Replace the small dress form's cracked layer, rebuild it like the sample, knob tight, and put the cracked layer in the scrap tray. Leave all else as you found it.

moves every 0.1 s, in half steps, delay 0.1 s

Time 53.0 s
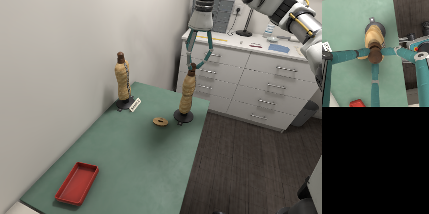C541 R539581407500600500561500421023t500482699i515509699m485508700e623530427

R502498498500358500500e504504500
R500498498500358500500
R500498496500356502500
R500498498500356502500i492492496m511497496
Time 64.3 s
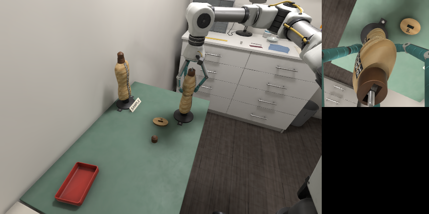C541 R538609407500600500407500536057t500465699i529519699m470519699e624538428

hold
hold
R500478496
R500458496
R500434496
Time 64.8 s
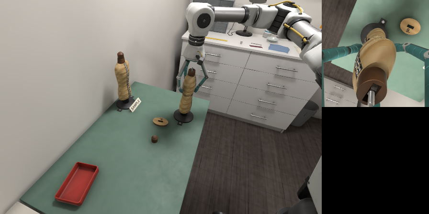C541 R538608407500600500407500536057t500465699i530518699m471518699e624537428

R502422496m512490497
R502414496
R502412496
R502410496
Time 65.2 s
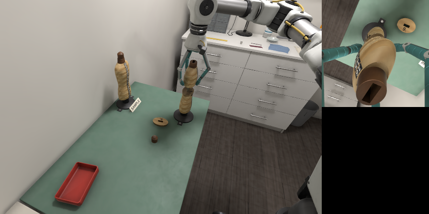C541 R538596407500600500407500536057t500465699i530518699m470518699e623535428

R502412496i489490497m511489497
R502412496
R498414500e490470496
R488426516500504500500
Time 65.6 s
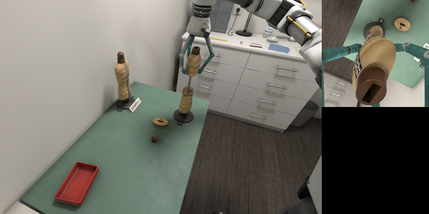C541 R538582407500600500407500536057t500465699i530518699m470518699e621531427

R473444533500510500500
R461486551500514500500
R451524563500514500500
R449556567502514500500
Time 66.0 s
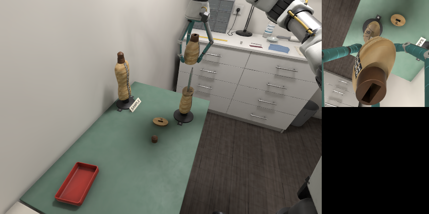C541 R533575413500600499409500541057t500465699i530518699m470518699e617527427

R451570565502514500500i490489497m511489497
R455580561502516500500
R457584557502516502500e474512501
R459588555502516502500e472508499
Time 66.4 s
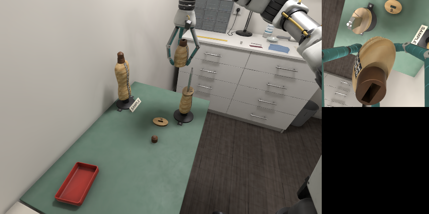C541 R525587424501600499412501548057t500465699i530517699m471518699e612528427

R459588553502516502500
R463590549502514502500
R463592547500514502500
R467596543500514502500m510488497
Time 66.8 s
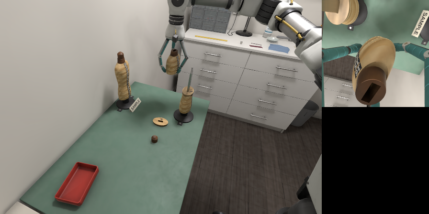C541 R518603433500600500417500556057t500464699i530517699m471518699e607530427

R469598541500516502500e458538501
R471600535502516502500
R475602532502516502500
R479606526502514500500
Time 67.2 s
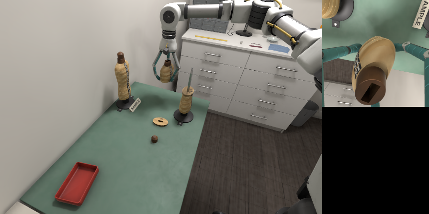C541 R513620440500600499422500563057t500464699i530517699m470517699e600535427

R486606520502514500500
R490600512502512502500
R496590506i491490498m509489498
R500572502500506502500
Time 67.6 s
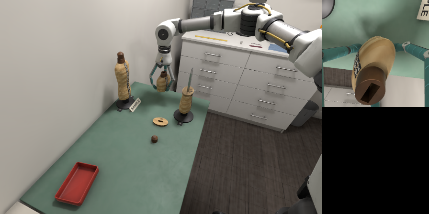C541 R510638444500600500427500569057t500464699i530517699m470517699e595541426

R502556498
R502540498
R502530496t500510498i493492498m507492498
R502516496t500503499i498497499m502497499
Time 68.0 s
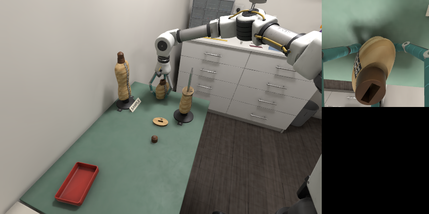C541 R510648444500600500428500570057t500464699i530517699m470517700e593545426

Rt500499500i501500500m499500500
Rt500499500i501501500m499501500
Rt500499500i502501500m498501500
Rt500498500i502501500m498501500
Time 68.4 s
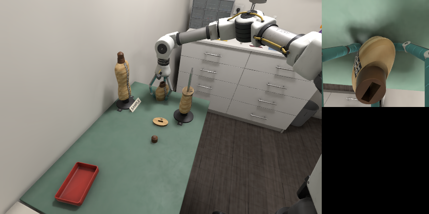C541 R510649444500600500428500570061t500462700i531518699m469518700e592545426

Rt500495500i505503500m494503500
Rt500493500i506504500m493504500
Rt500496500
Ri503502500m498502500
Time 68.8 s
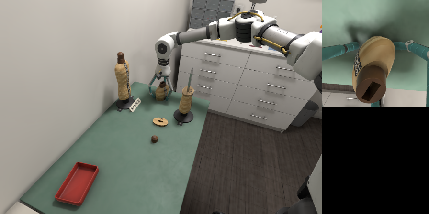C541 R510649444500600500428500570075t500455699i537521699m462522700e592545426

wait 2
R502480498t500496500i504502500m496502500e494494500
R502462498e502484500
R502436498
R502418496
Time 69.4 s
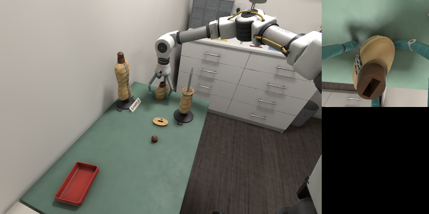C541 R510646444500600500428500570083t500452699i541524699m458524700e593543426

R502406496
R502400496
R502400496
R504398496500498500500t500503500i498499500m502499500
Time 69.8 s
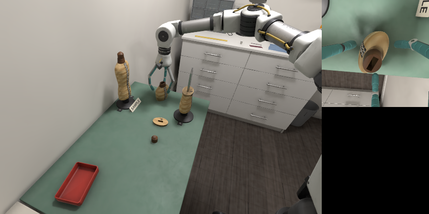C541 R510632444499600500428500570084t500452699i542524699m458524699e596538426

R508390488500490500500i497498500m503498500
R516380478500482498500t500507499i491495499m509495499e522462498
R529374461500474498500t500501500i499500500m501500500
R539374449500470498500t500505500i494497500m506497500
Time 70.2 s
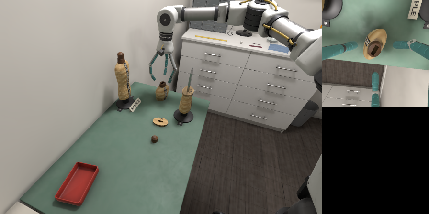C541 R511614442499600500424500565072t500457699i536521699m463521699e601532426

R547378437500468500500t500499501i503502501m498501501
R553382431500468500500t500499500
R557388425500468498500
R560394421500470498500
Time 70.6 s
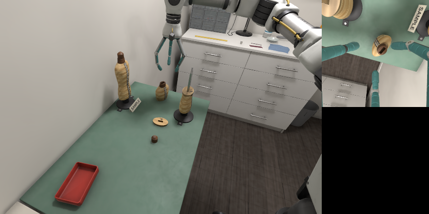C541 R518594433499600500414499551074t500456700i538522700m463522700e609529427

R564400415500474498500
R568408411500478498500
R572424403e542496501
R574452403
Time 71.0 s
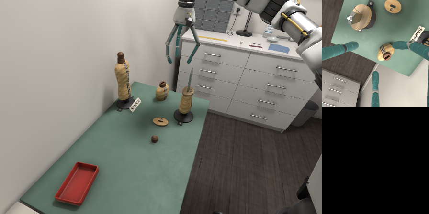C541 R529578419499600500407499537075t500456699i538522700m462522700e616528427

R560504423
R539558449
R519596474
R508612488
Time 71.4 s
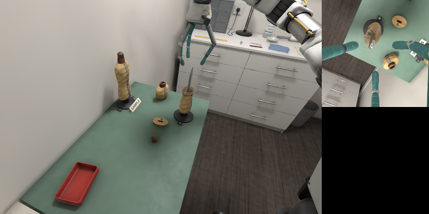C541 R538580408500600501407499536075t500456699i538522700m462522700e621532428

R504616494
R502612496
R502602496
R502588496
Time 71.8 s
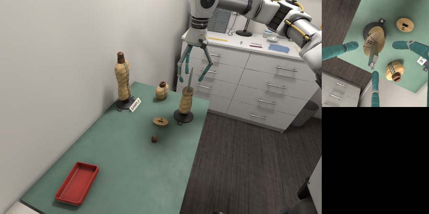C541 R538599407500600500407500536076t500456699i538522700m462522700e623537428

R502568498
R502550498e512508498
R502530498
hold
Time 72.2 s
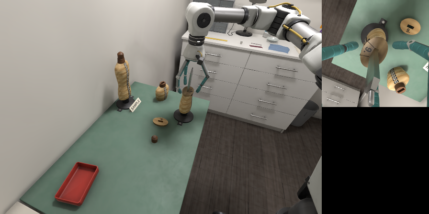C541 R538611407500600500407500536076t500456699i538522700m462522700e624539428

hold
Rt500503500i498498500m503498500
Rt500505500i496497500m505497500
hold
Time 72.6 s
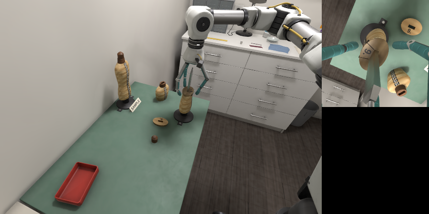C541 R538612407500600500407500536073t500457699i538522700m464521700e624539428

Rt500505500i495498500m505497500
Rt500505500i495498500m505497500
Rt500505500i495498500m505497500
Rt500505500i496497500m505497499
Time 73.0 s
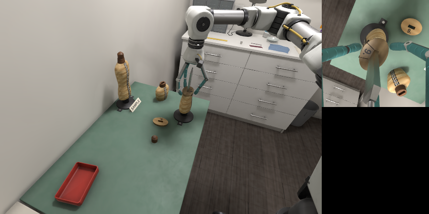C541 R538612407500600500407500536060t500464699i532519700m470517700e624539428

Rt500500501i496497500m501500499
Rt500501500i498499500m503498499
Rt500506498i493496498m508495498
Rt500511497i489493497m513492497
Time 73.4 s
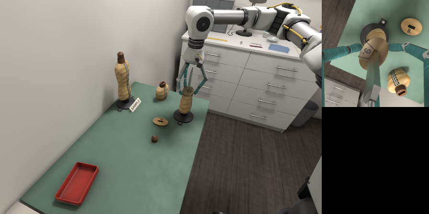C541 R538612407500600500407500536057t500464700i530518700m470517700e624539428

Rt500513497i487492496m515491496
Rt500512498
Ri488492497m514490497
hold
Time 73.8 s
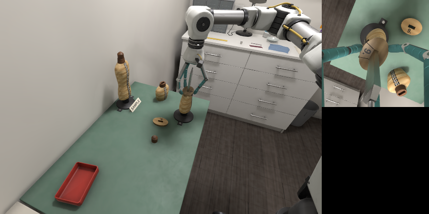C541 R538612407500600500407500536053t500466699i527517699m472517699e624539428

Rt500511498i490491498m513490497
hold
hold
R500478496
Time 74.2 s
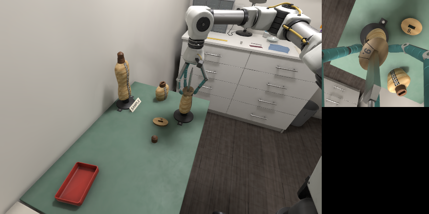C541 R538612407500600500407500536053t500466699i527517699m472517699e624539428

R502458496
R502434496
R502420496i490490497m512489496
R500410496
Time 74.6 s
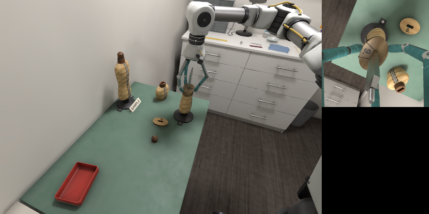C541 R538605407500600500407500536053t500466699i527517699m472517699e624538428

R502406496
R502404496
R502402494
R502404494e488470496
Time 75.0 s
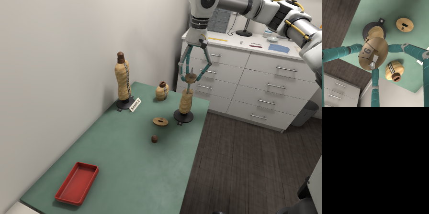C541 R538591407500600500407500536053t500465699i527517699m472516699e622534428

R498406492
R477418474500498500500
R451436451500496500500
R423466426
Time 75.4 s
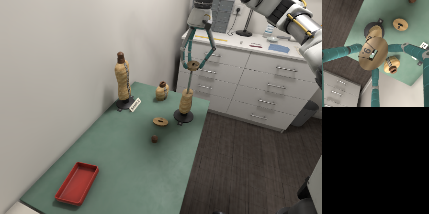C541 R536576405500600500407500536053t500465699i528516699m472516699e617527427

R406492412500496500500i491490497m511489497
R400514404500496500500e398452476
R398526402500494500500
R400534402
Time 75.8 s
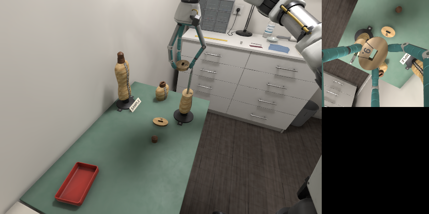C541 R521575392501600500406501533053t500464699i528516699m473515699e599518423

R400540404500494502500
R402544404
R402546406500494502500e395490454
R404548406m510489497e395494448
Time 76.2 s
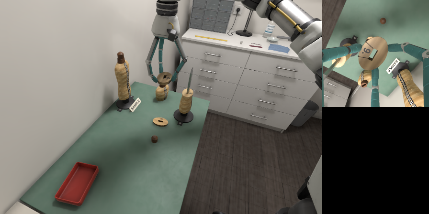C541 R504582376501600500405501530053t500464699i528516699m473515699e580515416

R404550406500496502500e397500444
R404552406500496502500e397510440
R404554408500494502500e397518434
R406556408500494502500e399526430
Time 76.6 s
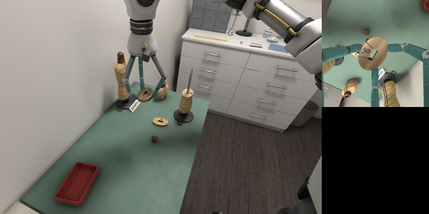C541 R488591361501600500404501528053t500464699i528516699m472515699e562515405

R406558408500494502500e403528424
R406558410
R408560410500496502500
R408564410500494502500
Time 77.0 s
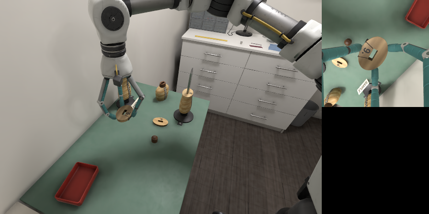C541 R472600347501600500403501525053t500464699i528516699m472515699e545520391

R410566410i492491498m509489498
R410568412500494504500
R412570414
R414574416500494502500
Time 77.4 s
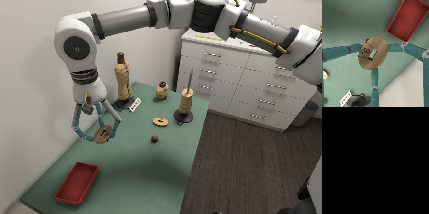C541 R457612333501600500403501522054t500464699i528516699m472515700e532529374

R416580418
R425584427500494502500
R437584437
R457574455
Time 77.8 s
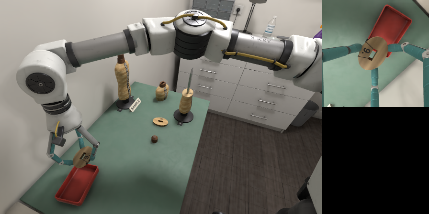C541 R443625320501600500402501519054t500464699i528516699m472515700e523542353

R475560472
R488538488
R498518494500498502500i493490497m510490497
hold
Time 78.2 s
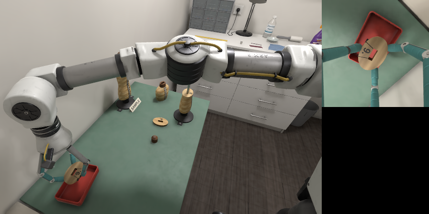C541 R438635315501600500402501519054t500464699i528516699m472515700e522549346

hold
R502498498
hold
hold
hold
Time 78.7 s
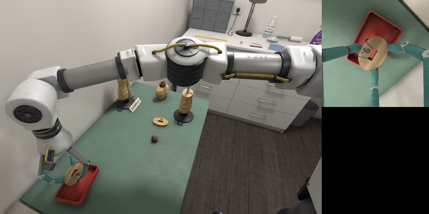C541 R438636315500600500402500518054t500464699i528515699m472515700e522549346

hold
hold
R504496498
hold
hold
R504498500
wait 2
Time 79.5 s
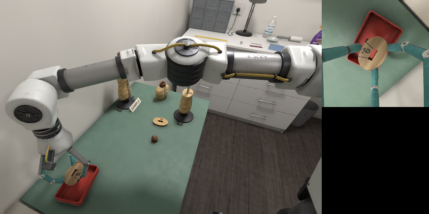C541 R438636316500600500402500518054t500464699i528515699m472515700e522549346

hold
R502510494
R502524490
R502540488
R502548488
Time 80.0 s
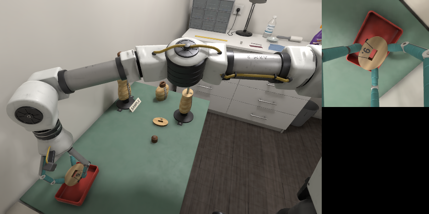C541 R438638315500600500402500518054t500464699i528515699m472515700e522551345

R502548492
R502542496
R502532498
R502522498
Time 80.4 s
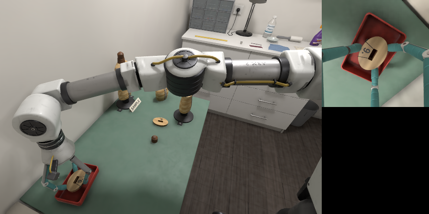C541 R438646314500600500402500518054t500464699i528515699m472515700e522556342

hold
hold
R504500498
hold
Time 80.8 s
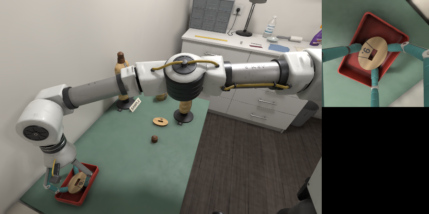C541 R438648314500600500402500518054t500464699i528515699m472515700e522557341

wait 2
Rt500507499i497495499m504495499
Rt500501500i500500501m500500501
Rt500499500i501500500m499500500
Rt500498500i501501500m499501500
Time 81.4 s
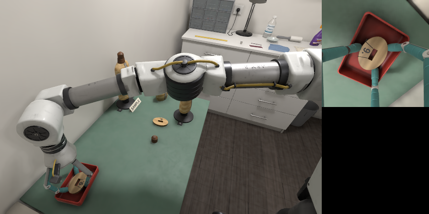C541 R438649314500600500402500518056t500463699i529516700m471516700e522557341

Rt500498500i502500499m498500499
hold
R502490498
R502480498
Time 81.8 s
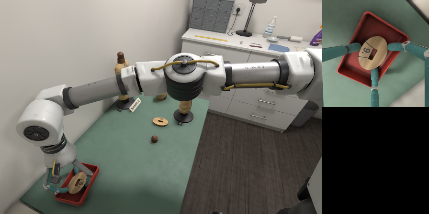C541 R438648314500600500402500518059t500461699i531516699m470516699e522557341

R502462498i500501500
R504446498
R514430508500510500500t500494500i506504500m493505500
R530418525500526500500t500492500i509506501m490507500
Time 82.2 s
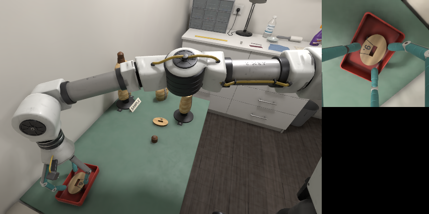C541 R438641314500600500402500519062t500460699i532517699m468517699e522552344

R547418549500540500500t500494500m492506500e518424602
R565428567500546500500e532420621
R576442579500550500500e542432627
R584456586500550498500e552442623
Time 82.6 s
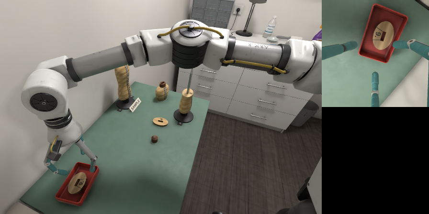C541 R446629324499600500409499542079t500454699i540522700m461522699e526539363

R586466590500552498500
R588472590500552498500
R588476590498552498500
R588482590498550498500
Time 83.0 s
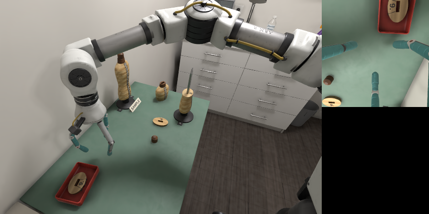C541 R461624339499600500425499566079t500454699i540522700m461522699e537531383

R588486592500550498500
R588490592500550498500
R586490592500552500500e582482584
R588494592500552500500e586486580
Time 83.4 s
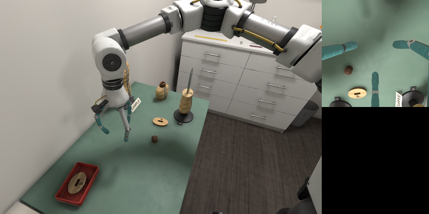C541 R475623355499600500447500585079t500454699i540522700m461522699e550527399

R588498592500552498500e589488574
R588502590500550498500
R586508592500550498500
R586510592500550498500
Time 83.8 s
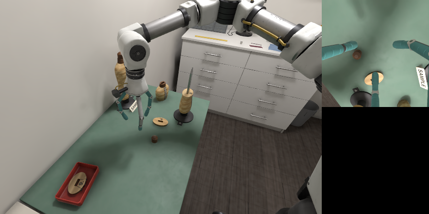C541 R489623370499600500474500597079t500454699i540522700m461522699e565525411

R586518590500552498500
R584524588500552500500
R580534582500550500500e595540550
R573544573500546500500
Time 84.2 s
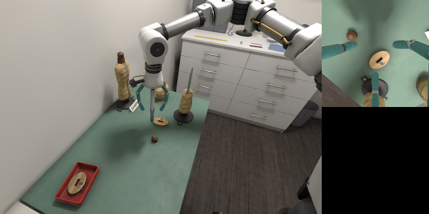C541 R502627385499600500503500600079t500454699i540522700m461522699e581529420

R557552557500540498500
R535552537502530498500
R520542518502518498500
hold
